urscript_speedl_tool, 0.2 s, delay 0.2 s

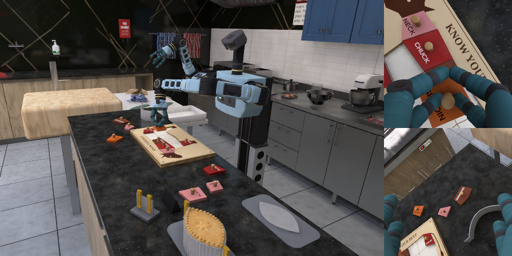R -243 206 1852, -75 60 -28, 2 44 90, 112, tips 19 -66 131, 19 66 131, -19 66 131, -19 -66 131. L -167 491 1391, -3 90 -43, -100 0 6, 0, tips 19 7 130, 19 -6 130, -19 -13 131, -19 13 131. Base. Camera 612, 1 34 94, 100 -3 0

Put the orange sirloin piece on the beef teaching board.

speedl(in_tool([-0.001, -0.002, -0.001, 0.00, 0.00, 0.00]), a=5) # right
rq_move(0) # right
set_thumb([0.000, 0.000, 0.000]) # right
set_index([0.000, 0.000, 0.000]) # right
set_middle([0.000, 0.000, 0.000]) # right
set_ring([0.000, 0.000, 0.000]) # right
speedl(in_tool([0.001, 0.001, 0.000, 0.00, 0.00, 0.00]), a=5) # left
rq_move(254) # left
set_thumb([0.000, 0.000, 0.000]) # left
set_index([0.000, 0.000, 0.000]) # left
set_middle([0.000, 0.000, 0.000]) # left
set_ring([0.000, 0.000, 0.000]) # left
set_base([0.027, -0.116, 0.08])
